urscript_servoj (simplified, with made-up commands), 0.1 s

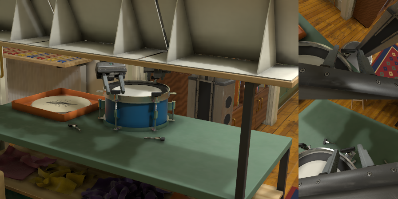R joints 90 19 -118 95 -14 -14 -80, 614 27 978, 41 65 -64, 85 -53 0, 46. L joints 91 19 -115 111 -31 27 -130, 329 -10 979, -55 -52 -65, -69 73 0, 46. Torso joints 797. Base. Camera 1732 1101 1386, -75 -61 -27, -64 77 3
right: servoj([1.5779, 0.3306, -2.0515, 1.6550, -0.2399, -0.2524, -1.3967])
right: rq_move(149)
left: servoj([1.5799, 0.3311, -2.0050, 1.9420, -0.5373, 0.4639, -2.2663])
left: rq_move(149)
set_torso([0.797])
set_base([0.000, 0.000, 0.0000])

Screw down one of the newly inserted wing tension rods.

right: servoj([1.6418, 0.3438, -2.0335, 1.7024, -0.2989, -0.2393, -1.3615])
left: servoj([1.6705, 0.2722, -1.9775, 2.1333, -0.6362, 0.0983, -1.9060])
set_base([0.000, 0.000, 0.0003])
